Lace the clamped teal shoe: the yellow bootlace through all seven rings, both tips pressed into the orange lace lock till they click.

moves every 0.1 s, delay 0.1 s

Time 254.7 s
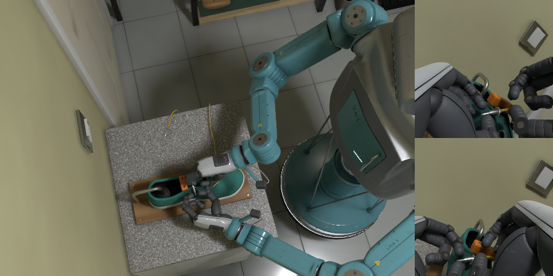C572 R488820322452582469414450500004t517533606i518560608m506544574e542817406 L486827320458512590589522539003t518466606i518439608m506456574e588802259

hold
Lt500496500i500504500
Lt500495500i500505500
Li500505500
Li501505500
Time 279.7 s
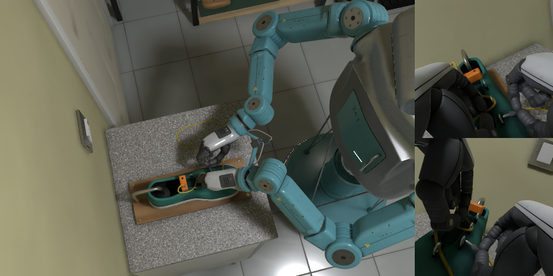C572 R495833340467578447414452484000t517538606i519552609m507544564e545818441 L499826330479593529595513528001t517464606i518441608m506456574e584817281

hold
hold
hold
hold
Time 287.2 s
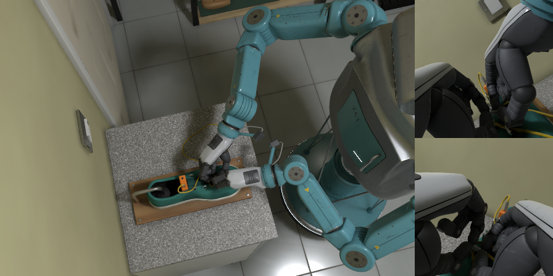C572 R502829328506579439414473457000t517537607i519556608m507544574e537807439 L504826325437578500575561527000t518462606i520448608m506456567e598828279

Rt500497500i500499500
Rt501501498i501498498m500500499
Rt501505498i501497498m500500497
Ri501496498m500500497
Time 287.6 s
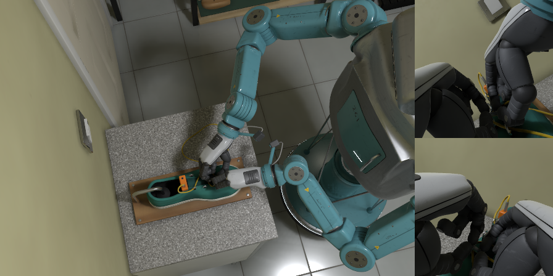C572 R502829328506579439414473457000t518536606i519553607m507544573e537807439 L504826325437578500575561527000t518461606i520448608m506456567e598828279

Rm500500497
Rt500504498i500495498m500500497
Rt500505498m500500497
Rt501506497i501494497 Lt500499499i500501499
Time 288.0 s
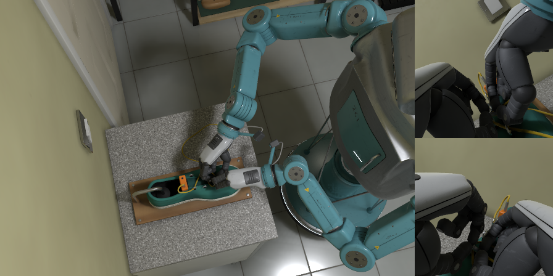C572 R502829328506579439414473457000t518537606i519553608m507544569e537807439 L504826325437578500575561527000t518461606i520448608m506456567e598828279

Rt501507497 Lt500501500i500499500
Ri502493496
Rt501508496i502492495 Lt500502500i500498500
Rt501508496 Lt500503500i500497500
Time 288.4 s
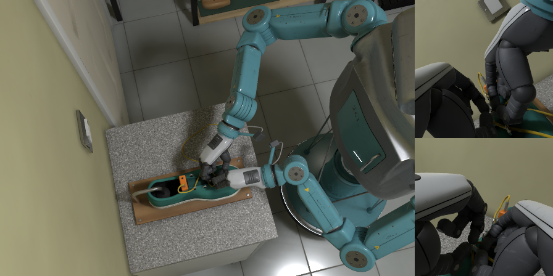C572 R502829328506579439414473457000t518538606i521553608m507544568e537807439 L504826325437578500575561527000t518462606i520447608m506456567e598828279

Li500497500
Rt502510495i497492495
hold
Rt502510495i498490494m500500499 L501499498t500502500i499497501
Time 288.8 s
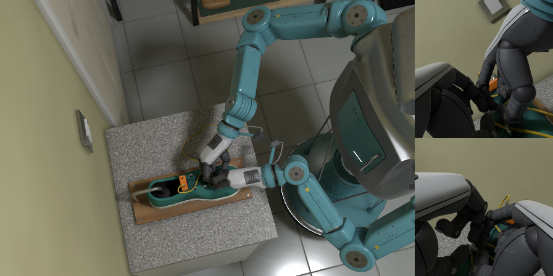C572 R502829328506579439414474457000t517538606i521552608m507544568e537807439 L504826325437578500575561527000t517465607i520444608m506456567e598828279

Rt502512494i503489493 L505496495t501500500i499497500m500500503
R501499499499501502500 L506494489501501500500t500499500m500501505
R501496498498504503500t502513493i502488492m500501499 L504491482504503500500m500500505
R501492495498508505500t502514492i503487491 L501491479508507500500m500500503
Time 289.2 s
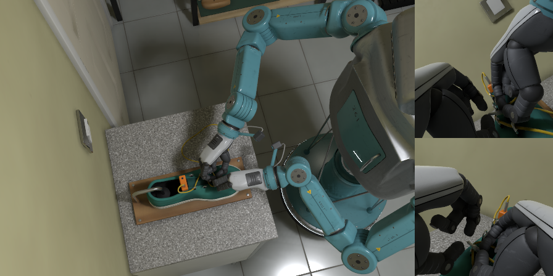C572 R502829328504579439414472458000t517538606i519552609m507544567e537809439 L505824322437578501575560527002t518466607i519441608m506457571e601827275

R501487493497512507500e507515488 L499493478511510500500m500500502
R502485492496514509500t503515491i503486490m500500499e509517484 L498495480513512500500
R501484493496515510500 L498496483514513500500m500500501
R501485493496514509500t503516490i504485489m500500498 L498497484514513500500
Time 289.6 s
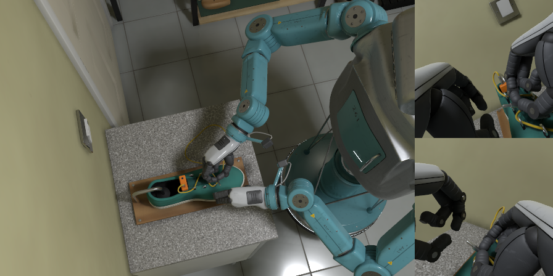C572 R502823325485575436412461474000t517539606i519552609m507545566e541816432 L505821314439576523579556525001t518465606i519441608m506457574e607822262

R501485492497514509500 L498497485514512500500
R500486492498514509500t503517489i504484488 L498497486514512500500
R500487493499514509500 L497498488515512501500
R499490495503512506500 L496498492514511502500
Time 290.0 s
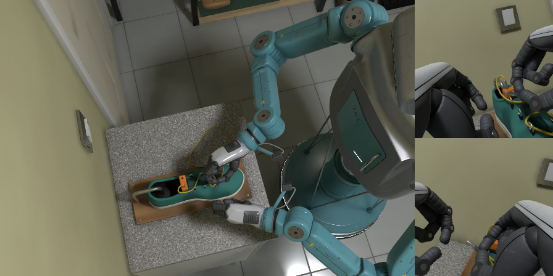C572 R501817322463569438414449494000t517539606i519552609m507545564e545821422 L504820309445568548583552521001t518465606i519441608m506457574e611815252

R497493498507508503500t503518488i504483487m500500499 L495497497511509503500
R494496501512505499500 L494498503507507504500
R492499505516502496500e485484490 L492499508504505506500
R490499507517500494500 L491499511503504508500
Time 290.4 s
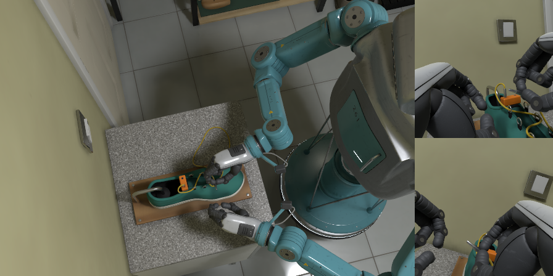C572 R499814322455575452415447497000t517539606i519552609m507545563e541818415 L502819309449558564583553518001t518465606i519441608m506457574e610812250

R489500509518500493500 L490500512502504509500
R489503509518500493500 L489501510502504508500
R489508510518500493500 L489502508502504508500
R488515510516500494500 L489504507502504507500
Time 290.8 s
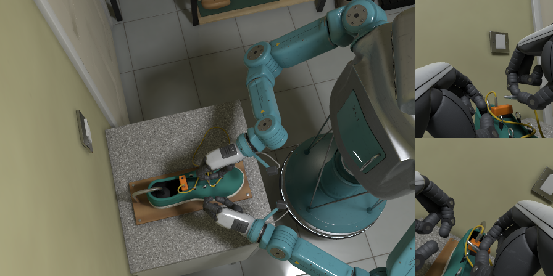C572 R495816327463589473411458484000t517539606i519552609m507545563e536811412 L498818314447549569577562516001t518465606i519441608m506457574e605813253

R489520510514500495500 L489505508502503506500
R493521506509500497500 L491507509502502504500
R497517502504501499500 L495510510
R500513499e501501500 L498510508
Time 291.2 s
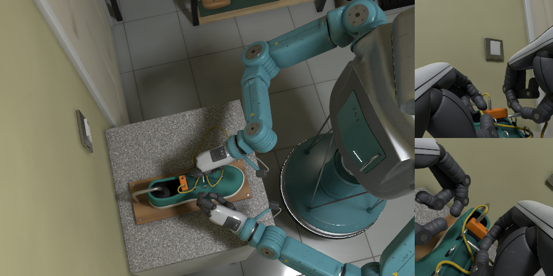C572 R491824331469594489408467478000t517539606i519552609m507545563e536811411 L494821318446543572573567514001t518465606i519441608m506457574e601815257

R501508498500500500500 L499509505
R500504498 L499505503
hold
hold
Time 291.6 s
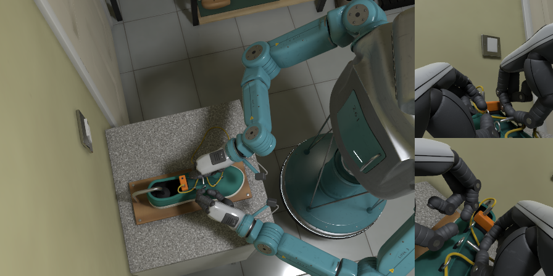C572 R491827330469594489408467479000t517539606i519552608m507545563e536810411 L493824320446543572573567514001t518465606i519441608m506457574e601816259

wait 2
L500500500
R500502500
R501503499502500500500
R501504498503501500500
R501505496 L500501500
